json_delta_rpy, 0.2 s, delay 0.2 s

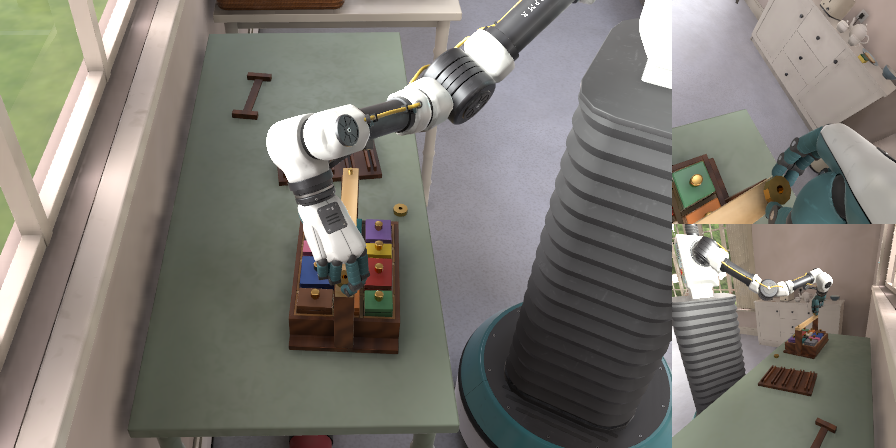R 570 -357 183, 0 -1 -100, 49 87 -1, 22, tips 14 29 124, 24 66 125, 7 65 126, -9 40 63, -21 39 57. Base. Camera 1230 3 1030, -62 -35 -70, -49 87 0

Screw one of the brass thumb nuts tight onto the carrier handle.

{"arm": {"position": {"x": -0.2, "y": 0.4, "z": 0.1}, "rotation": {"roll": 0.0, "pitch": -0.4, "yaw": -21.9}, "grip": 0.07, "ring": {"ring_x": 0.8, "ring_y": -0.1, "ring_z": -1.1}}}
